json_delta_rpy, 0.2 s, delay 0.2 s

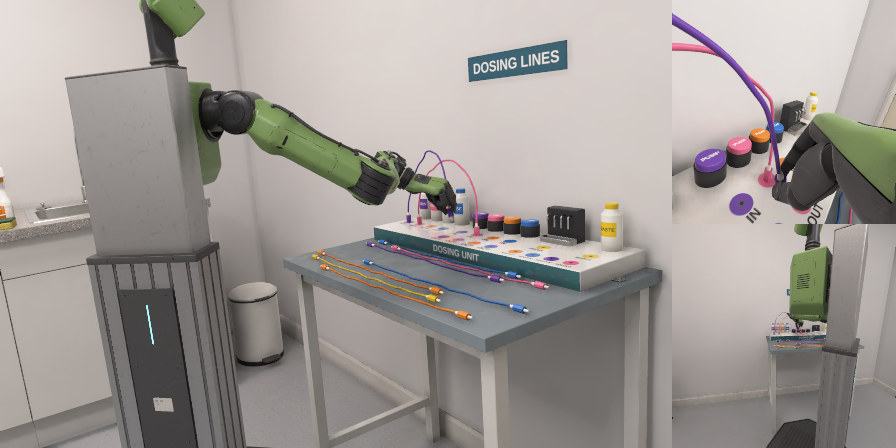R 408 -611 923, 31 -40 -86, -43 -87 25, 1, tips 14 36 124, 16 59 126, 7 45 63, -10 43 55. Base. Camera -1178 -694 1220, 95 25 -19, 23 -97 -9

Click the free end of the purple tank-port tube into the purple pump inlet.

{"arm": {"position": {"x": 13.5, "y": -10.2, "z": -17.0}, "rotation": {"roll": 2.4, "pitch": -4.6, "yaw": -2.3}}}
